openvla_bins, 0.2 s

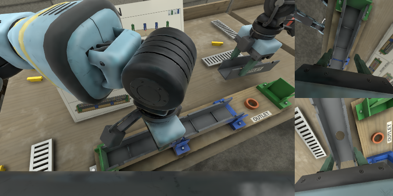R 325 -115 475, 0 56 83, 25 80 -54, 56. L 17 84 324, 1 56 83, -43 -75 50, 68. Base. Head 0 56. Camera 415, 0 -56 -83

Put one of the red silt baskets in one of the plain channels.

127 123 91 129 124 123 110 97 121 124 126 112 104 147 128 128 128 128 128
